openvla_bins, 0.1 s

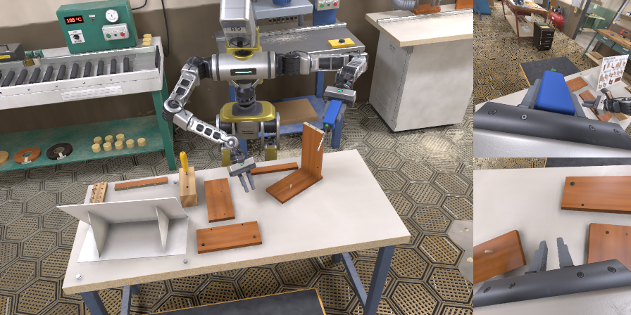R 55 130 1632, 36 93 5, -88 35 -32, 20. L 353 -151 1436, -41 84 -37, -88 -25 41, 42. Base. Camera 1194, -7 -79 -62

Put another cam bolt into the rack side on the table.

107 134 122 132 138 137 47 128 128 128 128 128 128 74 128 128 128
